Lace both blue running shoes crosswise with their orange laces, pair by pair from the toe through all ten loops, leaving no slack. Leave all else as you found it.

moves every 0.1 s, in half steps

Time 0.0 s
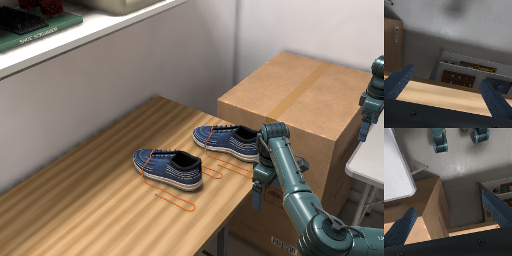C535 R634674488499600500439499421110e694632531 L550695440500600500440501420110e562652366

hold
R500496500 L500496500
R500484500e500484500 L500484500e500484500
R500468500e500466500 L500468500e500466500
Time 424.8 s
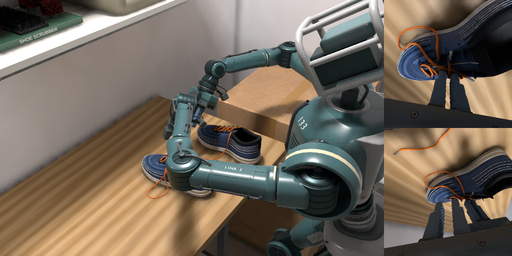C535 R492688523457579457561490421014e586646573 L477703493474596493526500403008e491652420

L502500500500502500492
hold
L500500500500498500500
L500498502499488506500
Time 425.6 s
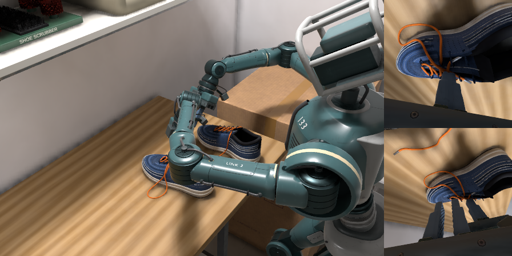C535 R492688523457579457561490421014e586646573 L479702494470595489537500407000e493650424

L517502505500496500500e504506511
L511502504
L506500501500500500510
L500500500500500500509
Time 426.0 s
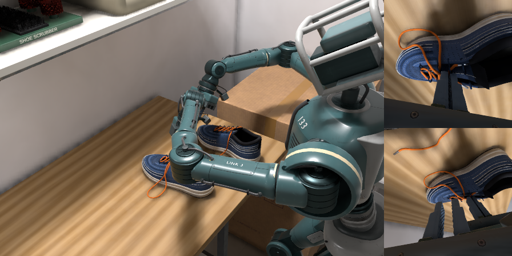C535 R492688523457579457561490421014e586646573 L482703495470595488539500408007e493651426

L498498500
L500490500
L498484500500502498500
L492486499500510498500
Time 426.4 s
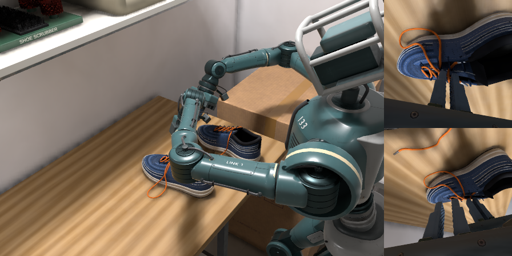C535 R492688523457579457561490421014e586646573 L481701495470595488538500408008e493650425

L486492497501516496503
L490496500500514498500
hold
hold
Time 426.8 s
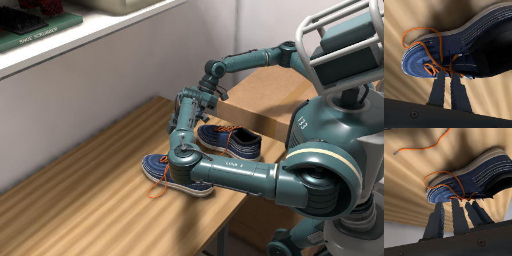C535 R492688523457579457561490421014e586646573 L479700494471595491530500405011e492650424

hold
hold
hold
L502504498504498511503
L502506498508494524500
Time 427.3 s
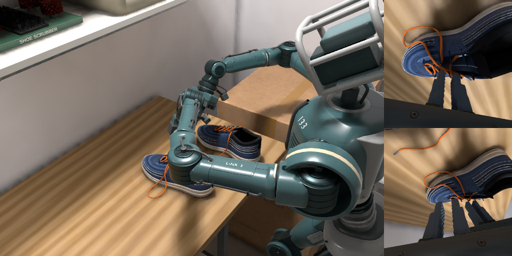C535 R492688523457579457561490421014e586646573 L480700494465594492531504405014e492650423

L502508498509494528497
L502508500507496526500
L502512500503498515500
L502512500
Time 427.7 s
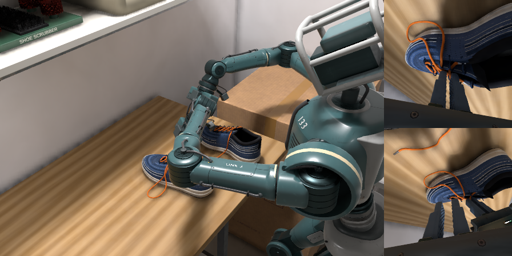C535 R492688523457579457561490421014e586646573 L480702494452588495533512406007e492651422

L500508500
hold
hold
L500498500500500500493
hold
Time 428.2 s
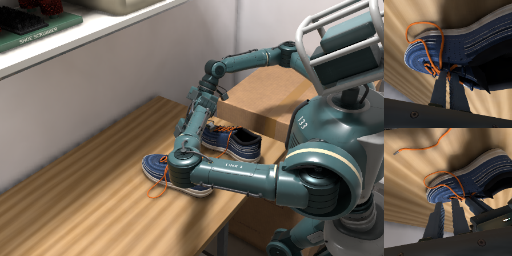C535 R492688523457579457561490421014e586646573 L480703494452588495533512406006e492652423

hold
L500500500
L500500500498498500500
L496498497491496496500
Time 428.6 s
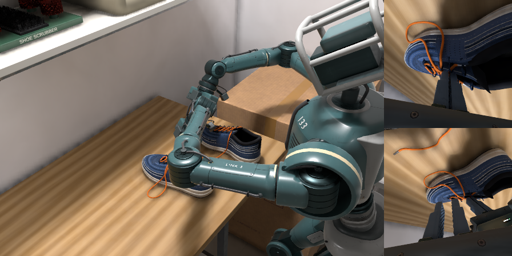C535 R492688523457579457561490421014e586646573 L480703494453588494533512406001e492652423

L493496495481492492500e509486526
L491496494483494495500
L489498494490496500500
L487500492495498503500
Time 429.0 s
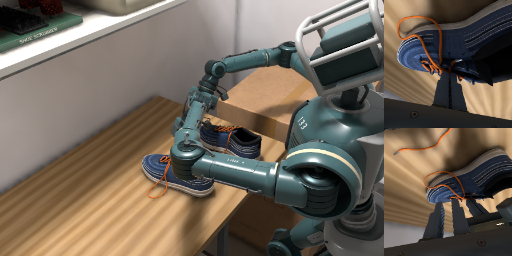C535 R492688523457579457561490421014e586646573 L478702493455588483537501407001e494650427

L487500492497500504500
L491500494
hold
hold
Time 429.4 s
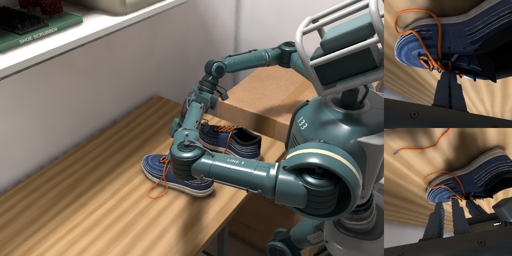C535 R492688523457579457561490421014e586646573 L476702492454587482537500407001e494649427

hold
hold
L500498500
L500498500500500500510
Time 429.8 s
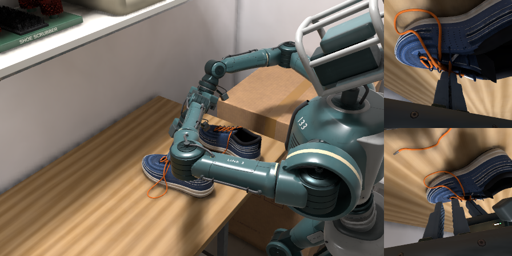C535 R492688523457579457561490421014e586646573 L476702492454587482537500407001e494649427

L500498500500500500507
L500498500
L500492500
L502486500500500498500
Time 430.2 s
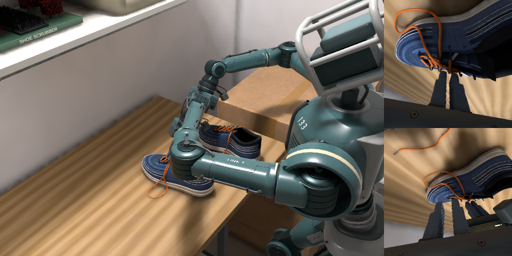C535 R492688523457579457561490421014e586646573 L476701492454587482537500407007e493649427

L507488505504504489500
L510494510508506481500
L512500510509508475500
L514502511509510475504
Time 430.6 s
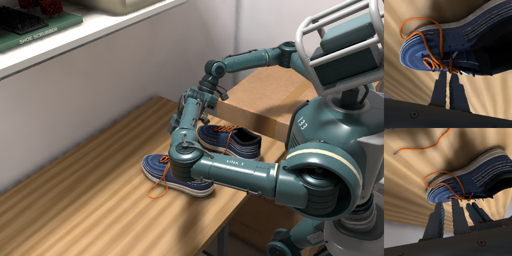C535 R492688523457579457561490421014e586646573 L478700493464593487533500406007e493649425

L509502508507506485500
L504500503
hold
hold
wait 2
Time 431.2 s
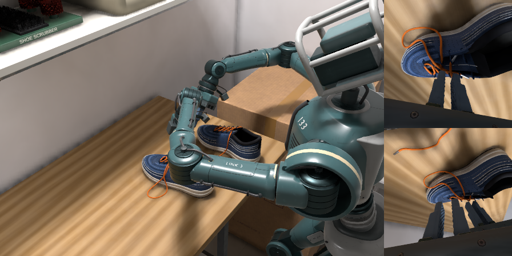C535 R492688523457579457561490421014e586646573 L480700494470595491531501405011e492650424

L502506498498486502503
L507512497498474502500
L504516499498480502495
L502514500
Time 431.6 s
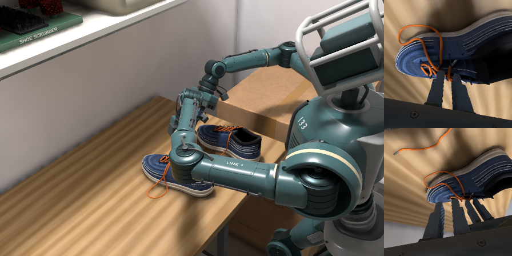C535 R492688523457579457561490421014e586646573 L480702494471595486542500409012e493651426

L500508500500498500500
L500504500500498500493
L500500500500500500500
L500500500500502502500
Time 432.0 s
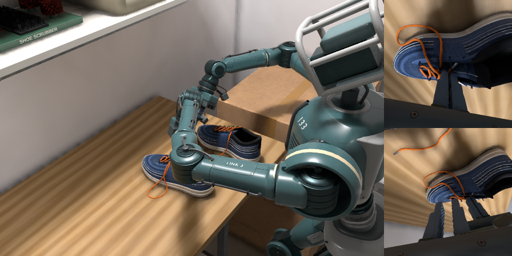C535 R492688523457579457561490421014e586646573 L480703494471595486543499410002e494652426

L496498497493502515500
L492498497486502530500e508480522
L496500499483504536500
L500502500486502532500e514482533
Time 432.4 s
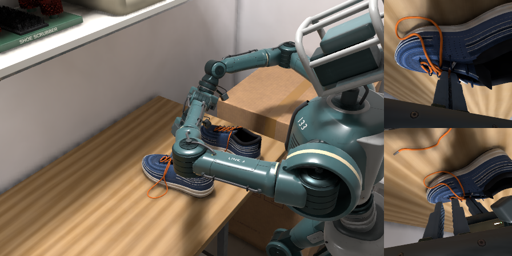C535 R492688523457579457561490421014e586647573 L479703494455587479541500409002e495649430

L504504501496500509500e506480513
L504504501507500483500
L504502501514500468500
L506504501514500466500
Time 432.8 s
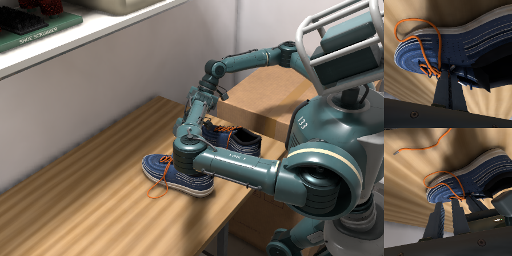C535 R492688523457579457561490421014e586646573 L480704494460589481541500409002e495648429

L508502503514500468500
L508502503513500472500
L504500501510500481500
hold
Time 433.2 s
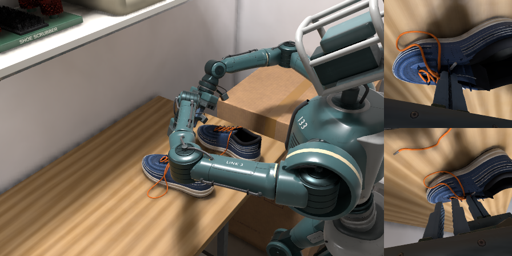C535 R492688523457579457561490421014e586646573 L481704494478597490541500409002e493650424

hold
hold
L500500500
L500500500500500500510
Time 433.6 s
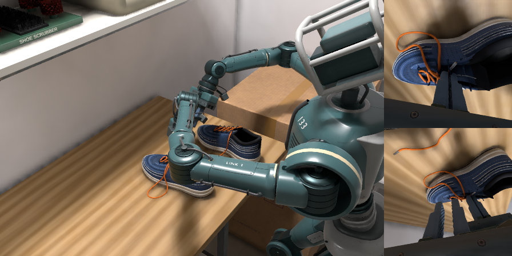C535 R492688523457579457561490421014e586646573 L481704494478597490541500409002e493650424

L500500500500500500506
hold
L500500500
hold
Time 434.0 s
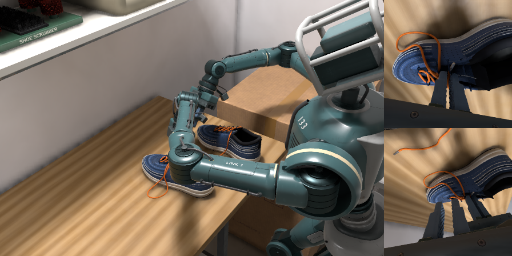C535 R492688523457579457561490421014e586646573 L482704494478597490541500409006e493650424

hold
L500494500
L500486500500502502500
L496480499497508506500
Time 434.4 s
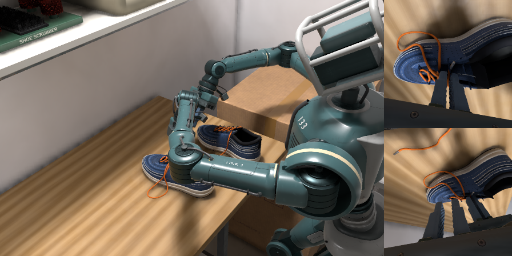C535 R492688523457579457561490421014e586646573 L482702494478597490541500409006e493649424

L490480500496518511500
L489486502496520511505
L494494501
hold
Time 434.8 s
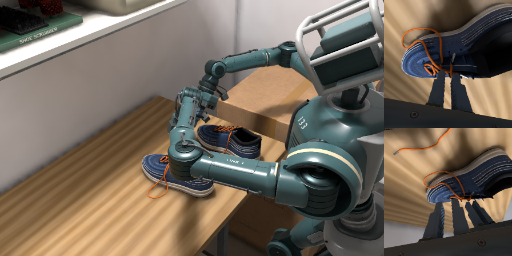C535 R492688523457579457561490421014e586646573 L480700495471595490531500405011e493647424

hold
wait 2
L497508495499506508500
L495518493495512513503
L497520495496510509500
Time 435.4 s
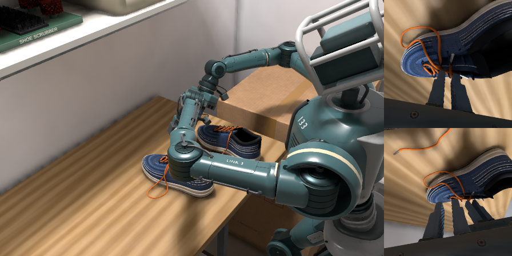C535 R492688523457579457561490421014e586646573 L479701494466593490527500404014e492648424

L500514498499504504495e499498496
L500514498
L499514504500500498490
L497514504500500498500
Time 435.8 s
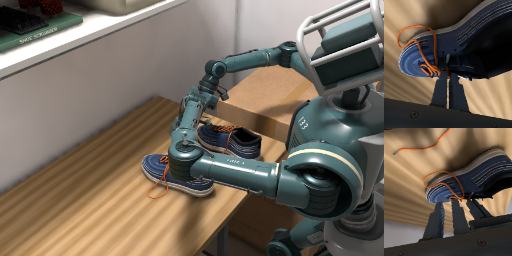C535 R492688522457579457561490421014e586646573 L480702493464593490525499403000e492647423

hold
hold
L502496500502498502500
L504498501499484506500
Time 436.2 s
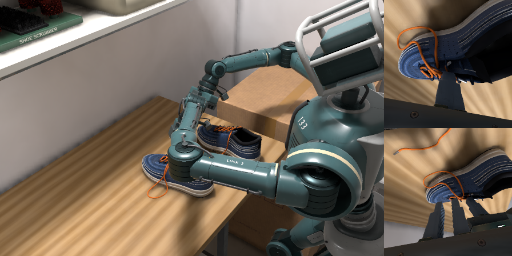C535 R492688523457579457561490421014e586646573 L479703493463593490526500403000e492648424

L508502501497470506500
L510502502504474491500
L511502504511486476500
L506502501510496479500
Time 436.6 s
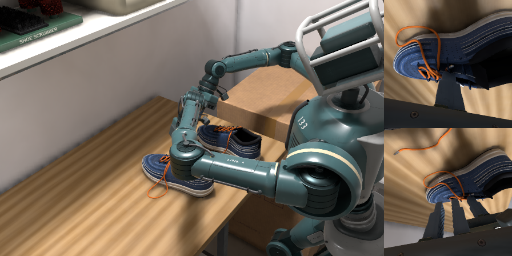C535 R492688523457579457561490421014e586646573 L481704494471595487541500409000e493649426

L502500500503500492510
L502500502500500498509
hold
L500500500
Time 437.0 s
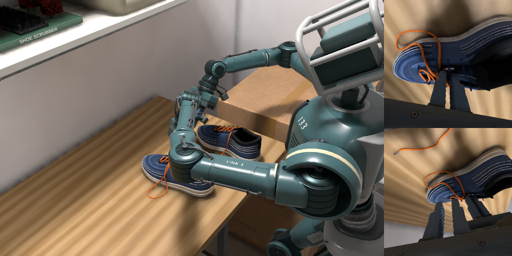C535 R492688523457579457561490421014e586646573 L481704494475596488541500409008e493650425

L500498500
L498490500500502502500
L498482500500504502500
L492480499499514504500
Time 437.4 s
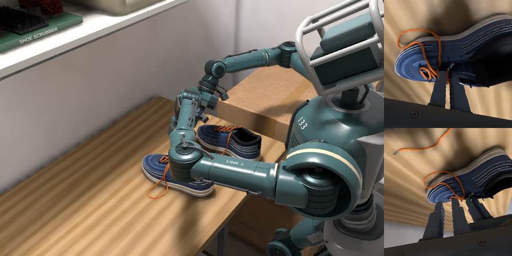C535 R492688523457579457561490421014e586646573 L481702494474596489540500408008e493649425

L488484500497522506503
L490492500497516504500
L496498499500506502500
hold
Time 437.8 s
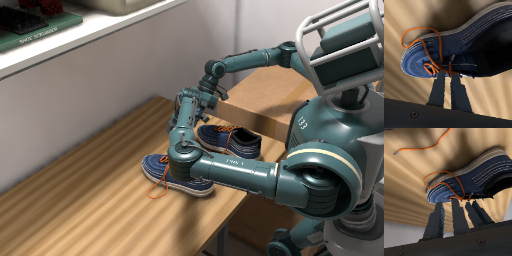C535 R492688523457579457561490421014e586646573 L479700494471595491530500405011e492647424

hold
hold
L502506500508488501503
L504510501514478503500
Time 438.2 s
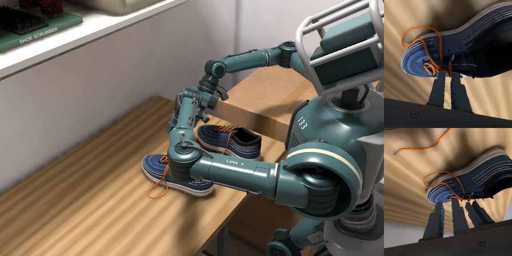C535 R492688523457579457561490421014e586646573 L479700494470595492533502406013e492648423

L504512501516474503496e496508487
L502512500513476505500e496502487
Re500498500 L500512498508486503500e498504491
L500512498
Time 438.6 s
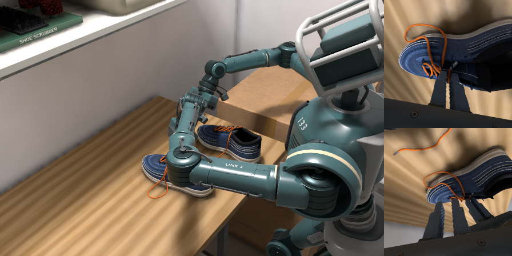C535 R492689523457579457561490421014e586646573 L480703494469595496547512413007e491649421

hold
L500504500500500500493
hold
hold
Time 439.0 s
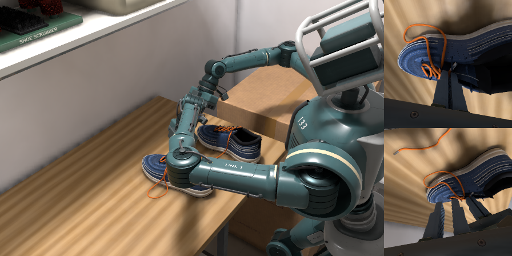C535 R492688523457579457561490421014e586646573 L480704494469595496548512413002e491650421

L494498499
L488496498
L485494495
L485494495500502498500
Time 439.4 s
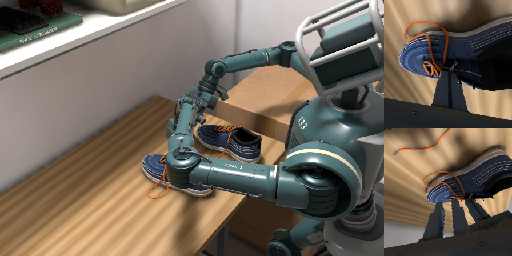C535 R492688523457579457561490421014e586646573 L478703493469595496548512413002e491650420

L490490498498512491500
L494486501493524484500
L498484502491530480500
L500484502492530478500
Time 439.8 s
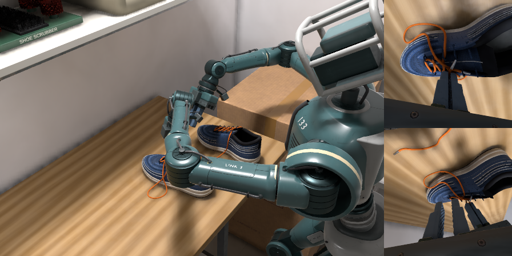C535 R492688523457579457561490421014e586646573 L476700493478597496535504406002e491649420

L500490502497518485500
L500496502499506496500
L500502500
hold
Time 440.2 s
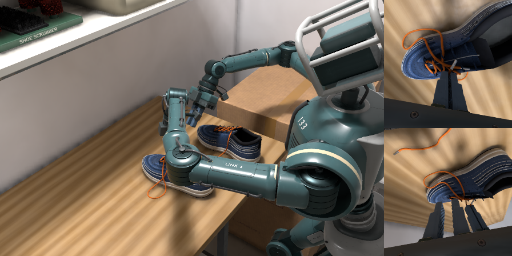C535 R492688523457579457561490421014e586646573 L476699494484599495527500404002e491648421

hold
hold
hold
hold
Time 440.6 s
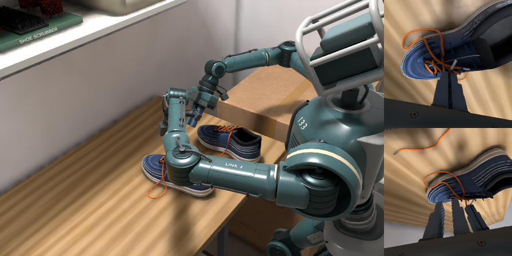C535 R492688523457579457561490421014e586646573 L476699494483599495527500404002e491648421

L493484493500504500500
R500500498500502500497 L484472487502512500500
R495502493500514498500 L479476482508530503500
R490504488499530494500 L479488480511546508500
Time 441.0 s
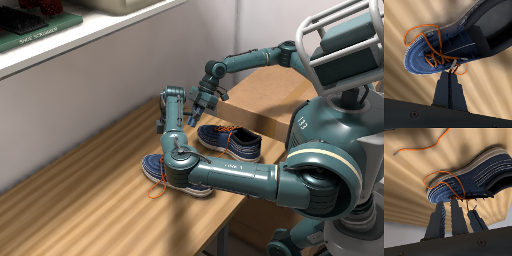C535 R492689522455579458558490419011e586645573 L474695491482598500516503401002e490647416

R483504481500550490500 L480494478515554509500e486498432
R478506474501566486500 L480496478515558509500
R477508471499574486500 L480494478515558509500
R479508472499576486500e439468464 L480496478515558509500
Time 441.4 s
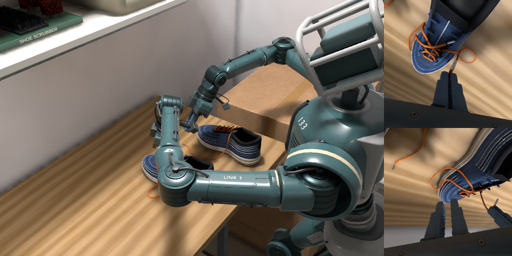C535 R488690517449584479517486402011e578640570 L469694487479596519475513404002e488647401

R481508472499578486500e431468455 L482496478513560508500
R481506472499578486500e427474446 L484496479512560510500
R483508472499578486500e424484437 L484494479514558511500
R485508471499576486500e427486432 L484496477515558509500
